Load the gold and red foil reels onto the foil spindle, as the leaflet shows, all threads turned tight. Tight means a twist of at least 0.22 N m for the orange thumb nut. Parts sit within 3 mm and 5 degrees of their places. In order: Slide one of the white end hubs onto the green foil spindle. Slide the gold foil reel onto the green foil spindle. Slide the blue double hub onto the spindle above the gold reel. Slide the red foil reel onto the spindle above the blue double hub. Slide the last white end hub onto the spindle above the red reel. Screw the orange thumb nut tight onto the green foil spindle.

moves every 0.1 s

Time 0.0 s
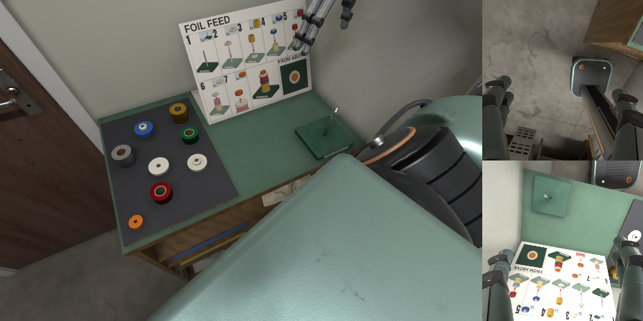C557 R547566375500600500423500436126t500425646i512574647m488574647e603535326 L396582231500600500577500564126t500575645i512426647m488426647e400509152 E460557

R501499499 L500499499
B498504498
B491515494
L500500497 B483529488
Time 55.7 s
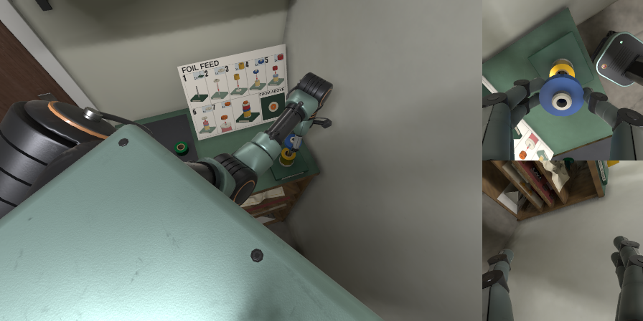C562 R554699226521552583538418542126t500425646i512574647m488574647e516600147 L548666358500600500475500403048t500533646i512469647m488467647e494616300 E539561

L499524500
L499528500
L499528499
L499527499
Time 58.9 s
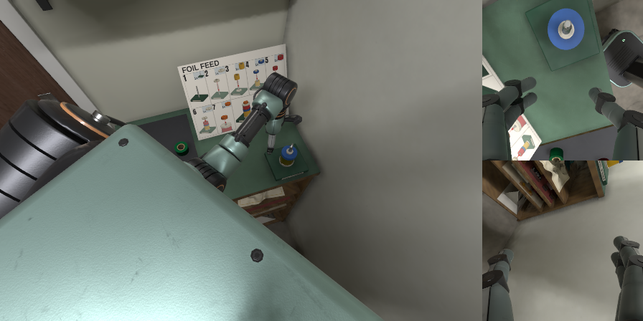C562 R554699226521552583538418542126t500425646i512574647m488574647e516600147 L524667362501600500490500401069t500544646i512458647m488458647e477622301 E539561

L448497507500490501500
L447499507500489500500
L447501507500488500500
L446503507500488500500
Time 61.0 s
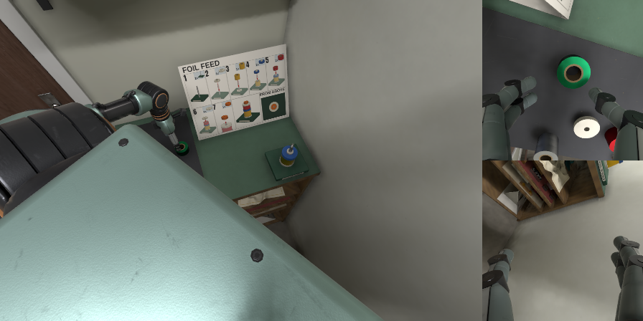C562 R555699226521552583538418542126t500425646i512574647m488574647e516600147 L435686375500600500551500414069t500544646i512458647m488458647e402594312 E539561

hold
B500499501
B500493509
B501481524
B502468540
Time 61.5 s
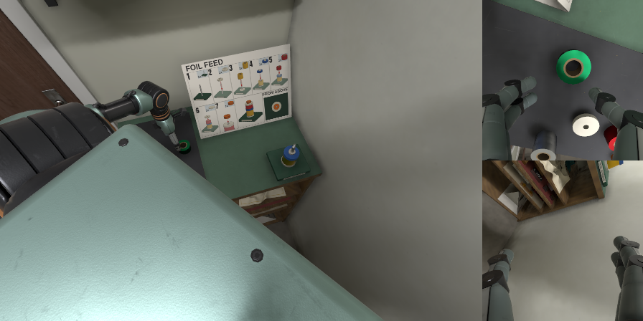C562 R555698225522552582537418543126t500425646i512574647m488574647e518600146 L436687374500600500551499414069t500544646i512458647m488458647e404594310 E539561

B504457554
B505449563
B505446567
B504448566
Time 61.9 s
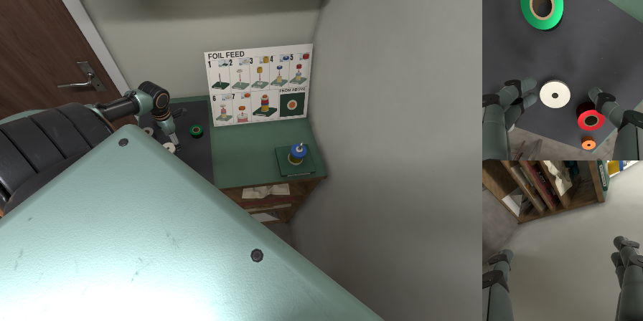C562 R555699226521552583538418542126t500425646i512574647m488574647e517600148 L436686375500600500551500414069t500544646i512458647m488458647e402594312 E539561

B504453560
B504461550
B503472537
B501486520
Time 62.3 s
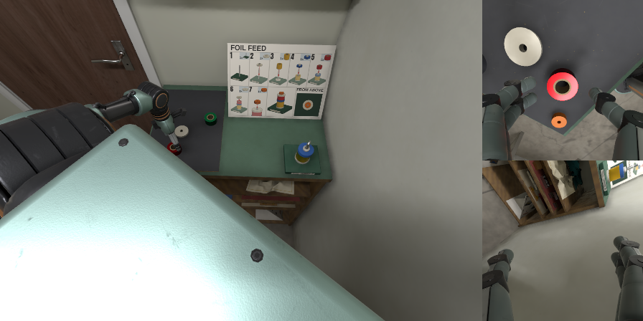C562 R554699227521552583538418542126t500425646i512574647m488574647e515600148 L435686376500600500551500414069t500544646i512458647m488458647e401594313 E539561

hold
hold
hold
hold
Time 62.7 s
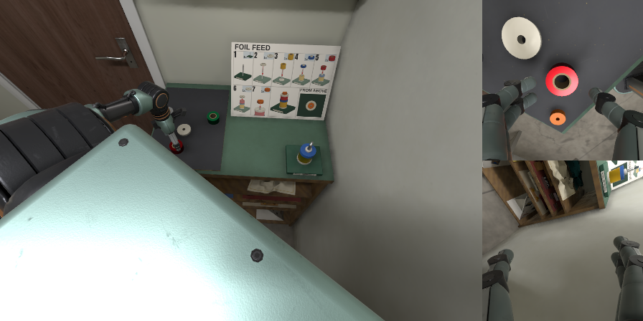C562 R555699226521552583538418542126t500425646i512574647m488574647e517600147 L436687375500600500551500414069t500544646i512458647m488458647e403594311 E539561

hold
hold
hold
hold
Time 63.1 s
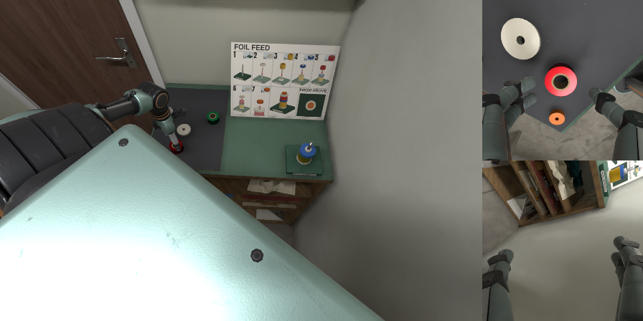C562 R554699226521552583538418542126t500425646i512574647m488574647e516600148 L435686375500600500551500414069t500544646i512458647m488458647e402594312 E539561

hold
L500501500
L501506501
L502512502
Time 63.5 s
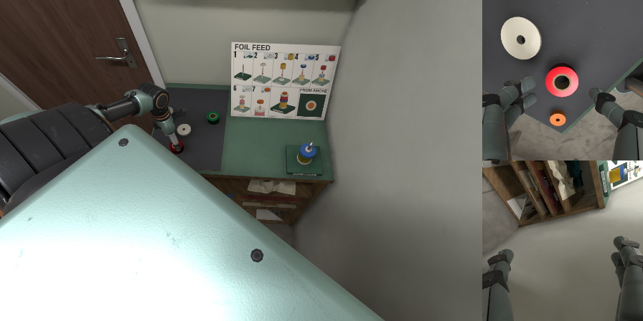C562 R555699226521552583538418542126t500425646i512574647m488574647e517600147 L436688375500600500551500414069t500544646i512458647m488458647e403595311 E539561

L502518501
L502520501
L501519500
L500514500
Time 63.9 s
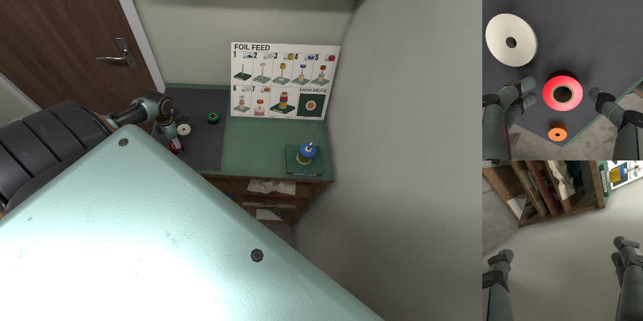C562 R554699226521552583538418542126t500425646i512574647m488574647e516600147 L436696376500600500551500414069t500544646i512458647m488458647e409603310 E539561

L500508499
hold
hold
hold
hold
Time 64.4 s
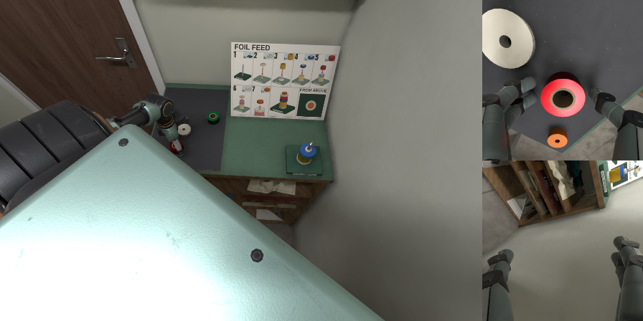C562 R555699226521552583538418542126t500425646i512574647m488574647e516600147 L436698376500600500551500414069t500544646i512458647m488458647e411604310 E539561

hold
L502499500
hold
L502499499
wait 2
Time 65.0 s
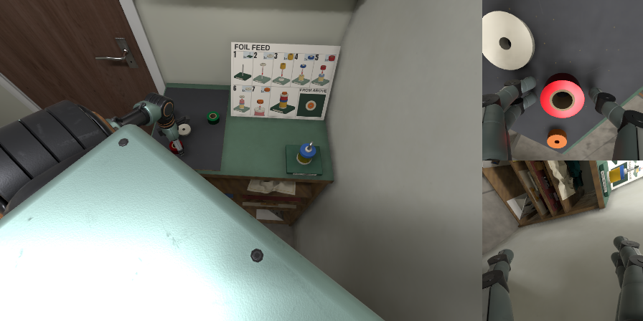C562 R555699226521552583538418542126t500425646i512574647m488574647e516600147 L436698376500600500551500414069t500544646i512458647m488458647e411604310 E539561

Lt500496500i500504500m500504500
Li500505500m500505500
Lt500496500i500505500
Lt500495500i500505500m500505500
Lt500495500i500505500m500505500
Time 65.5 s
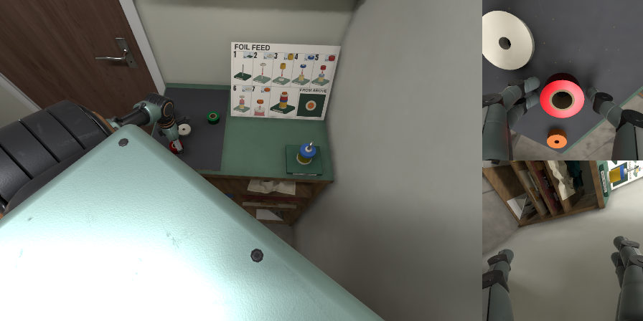C562 R555699226521552583538418542126t500425646i512574647m488574647e516600147 L436698376500600500551500414059t500539646i512463647m488463647e411604309 E539561

Lt500495500i500505500m500505500
Lt500494500i500505500m500506500
Lt500494500i500505500m500506500
Lt500498500i500505500m500502500
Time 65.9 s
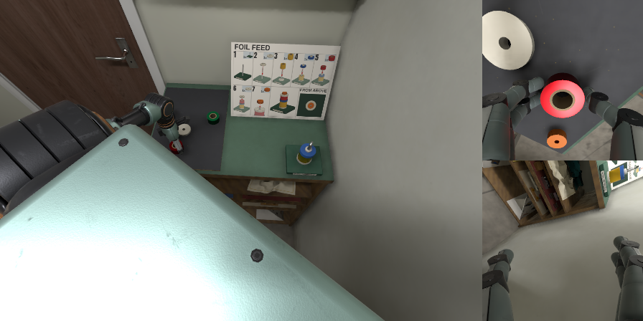C562 R555699226521552583538418542126t500425646i512574647m488574647e516600147 L436698376500600500551500414048t500534646i512469647m488468647e411604310 E539561

Lt500500499i500505499m500500499
Li500506500
Lt500495499i500502500m500504499
Lt500489498i500504499m500508499
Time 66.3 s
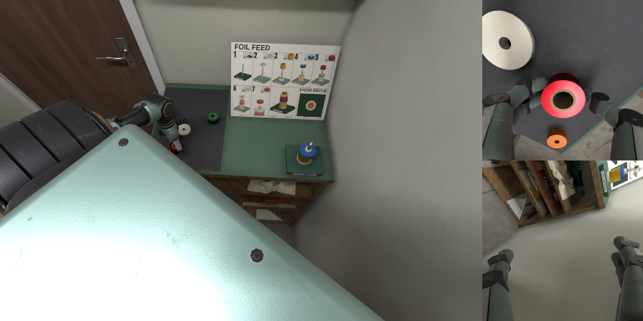C562 R555699226521552583538418542126t500425646i512574647m488574647e516600147 L436698376500600500551500414047t500534646i512472647m488468646e411604309 E539561

Lt500484497i500507498m500511499
L501497499t500484496i500510497m500511498
L501489500m500512497
L502480500
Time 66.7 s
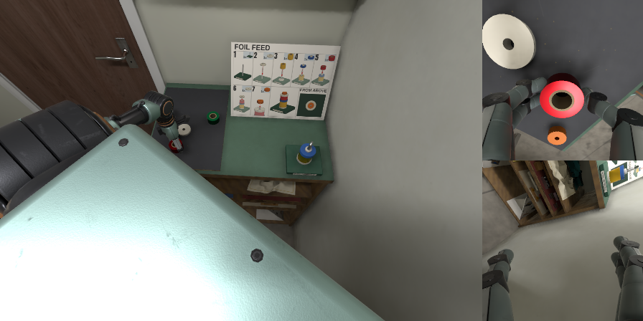C562 R554699226521552583538418542126t500425646i512574647m488574647e516600147 L437695376500600500551500414044t500532645i512472647m488468647e410603310 E539561

L511473497t500486497
L523469495
L535468494500501500500
L544469494
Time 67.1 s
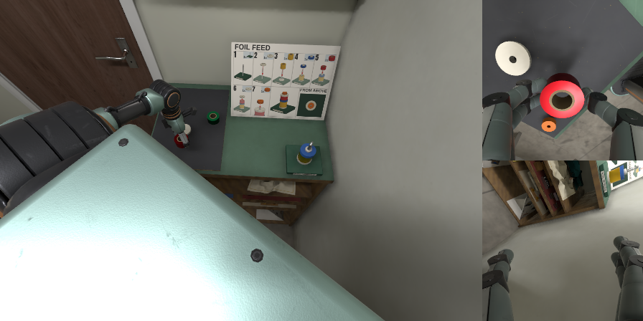C562 R555699226521552583538418542126t500425646i512574647m488574647e517600147 L447683374500600500550500413044t500532646i512472646m488468646e406598311 E539561

L549472493
L551474492500501500500
L551477492
L551479492499501500500
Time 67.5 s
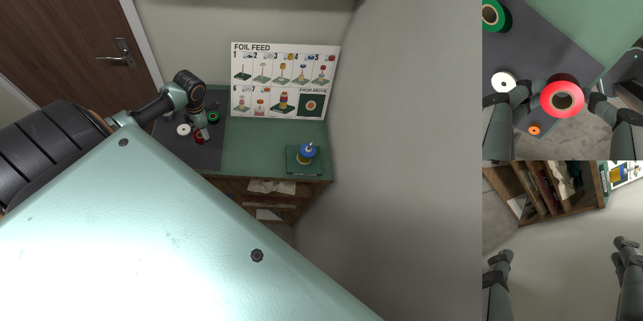C562 R554699226521552583538418542126t500425646i512574647m488574647e516600147 L469672371500600500549500413044t500532646i512472646m488468646e415606311 E539561

L553480492499501500500
L554482492500502500500
L554484492
L553485491500501500500
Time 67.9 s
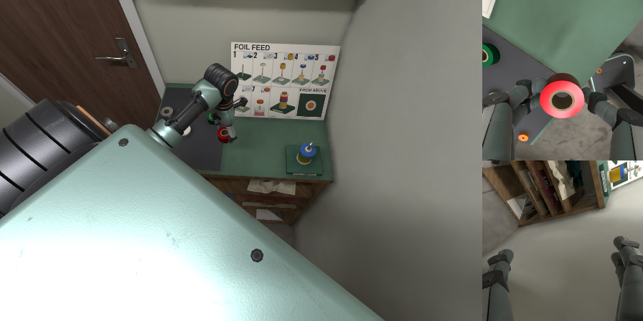C562 R554699226521552583538418542126t500425646i512574647m488574647e516600147 L491665368500600500547500412044t500532646i512472646m488468646e436618309 E539561

L554486491500501500500
L555488491500501500500
L554489491
L555490491500501500500
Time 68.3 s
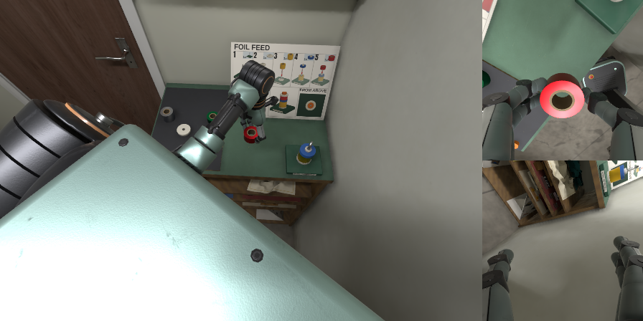C562 R554699226521552583538418542126t500425646i512574647m488574647e516600147 L514660364500600500546500411044t500532646i512472646m488468646e462623306 E539561

L554492491500502500500
L555494491
L555495492501501500500
L553496492501501500500
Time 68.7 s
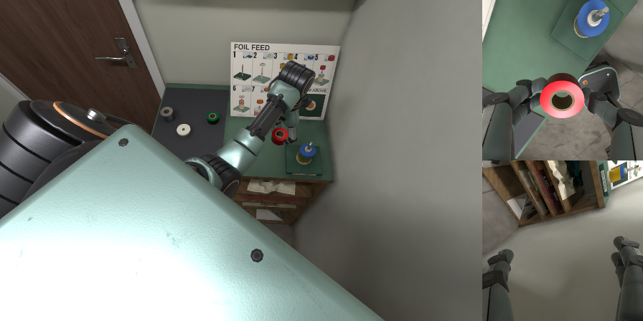C562 R554699226521552583538418542126t500425646i512574647m488574647e516600147 L538658361500600500544500410044t500532646i512472646m488468646e486619302 E539561

L550498492
L545501492
L534502494
L520503496
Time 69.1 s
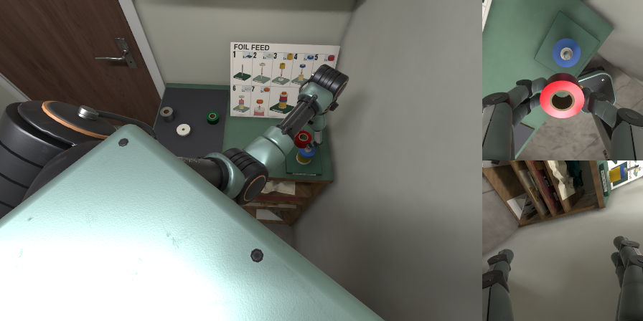C562 R554699226521552583538418542126t500425646i512574647m488574647e515600147 L555659358499600500544500410044t500532646i512472646m488468646e500612301 E539561

L509502498500501499500
hold
hold
hold
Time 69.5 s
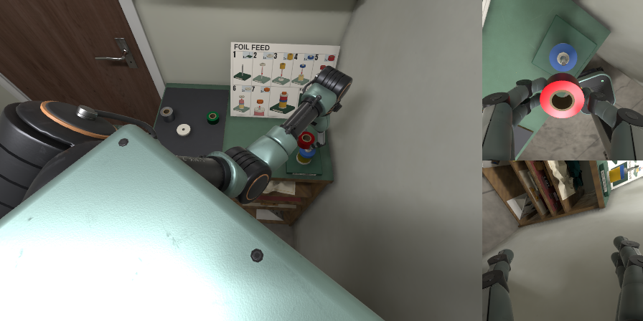C562 R554699226521552583538418542126t500425646i512574647m488574647e516600147 L557660357500600500543500410044t500532646i512472646m488468646e501611301 E539561

hold
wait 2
L498499500
hold
L498499499
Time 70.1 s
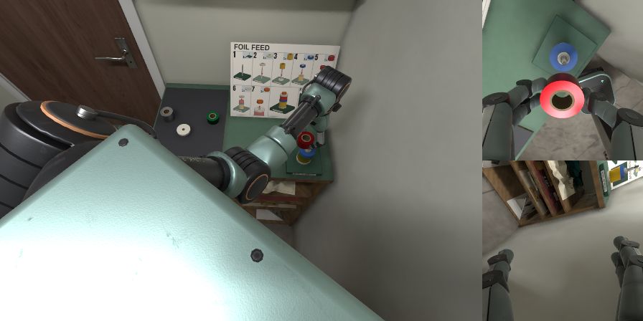C562 R554699226521552583538418542126t500425646i512574647m488574647e516600147 L557660358500600500543500410044t500532646i512472646m488468646e501611302 E539561

hold
hold
L506499503
L513500506
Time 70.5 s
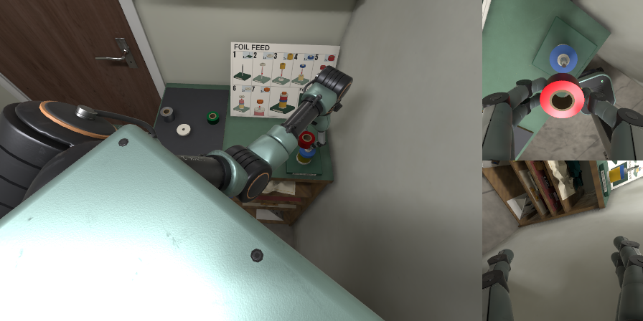C562 R554699226521552583538418542126t500425646i512574647m488574647e516600147 L559660359500600500543500410044t500532646i512472646m488468646e502610302 E539561

L518502508
L518506508
L512513506500500500500
L504520502
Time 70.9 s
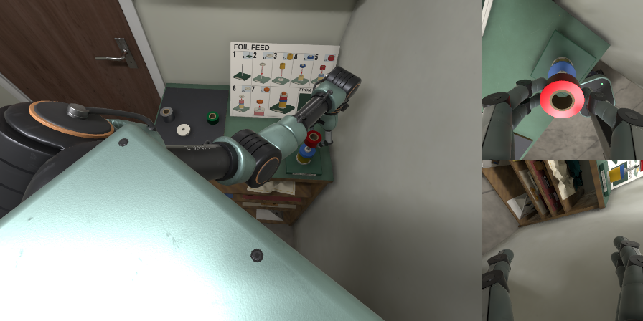C562 R554699226521552583538418542126t500425646i512574647m488574647e515600147 L565665361499600500543500410044t500532646i512472646m488468646e506604308 E539561

L499525500
L498525499
L498520499
L499514500
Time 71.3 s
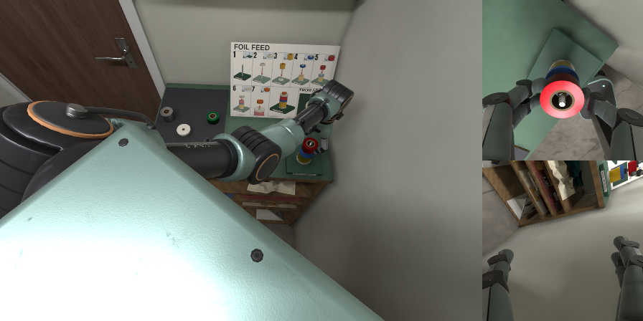C562 R554699226521552583538418542126t500425646i512574647m488574647e516600147 L565675361500600500543500410044t500532646i512472646m488468646e506603309 E539561

L499510500
L499508499
hold
hold
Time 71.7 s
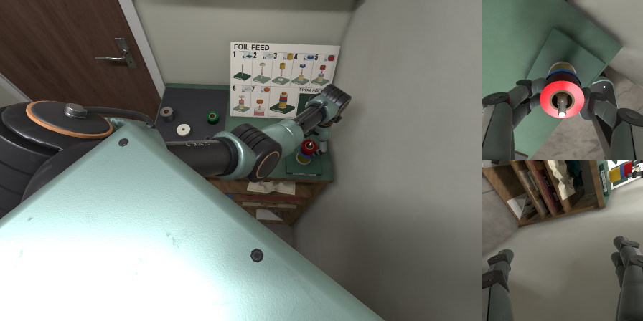C562 R554699226521552583538418542126t500425646i512574647m488574647e516600147 L565678361500600500543500410044t500532646i512472646m488468646e506602310 E539561

hold
Lt500493499i500505499m500506499
L499500500t500499500i500501500m500501500
Lt500501500i500498500m500498500
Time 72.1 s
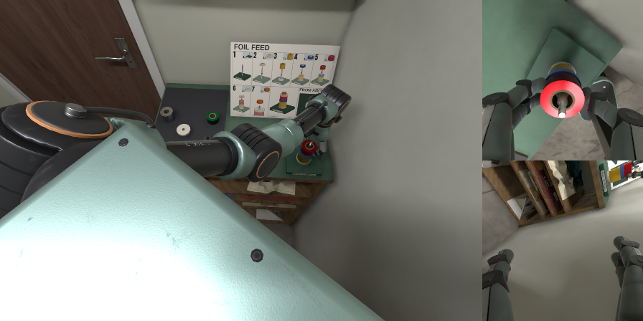C562 R554699226521552583538418542126t500425646i512574647m488574647e516600147 L565678361500600500543500410046t500533646i512472647m488468647e506602310 E539561

Lt500502500i500497500m500497500
Lt500503500i500496500m500496500
Lt500508500i500490500m500493500
Lt500509500i500488500m500492500
hold
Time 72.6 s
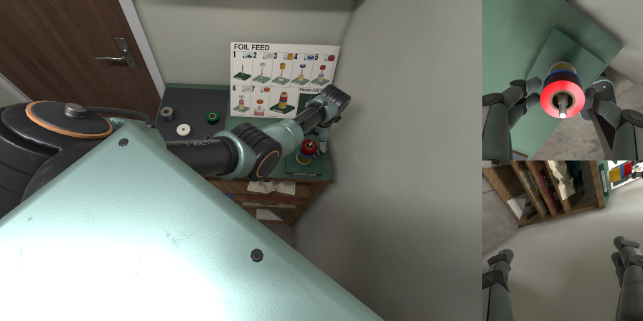C562 R554699226521552583538418542126t500425646i512574647m488574647e516600147 L565678361500600500543500410062t500540646i512463647m488461647e506602310 E539561

L499498499
hold
hold
hold
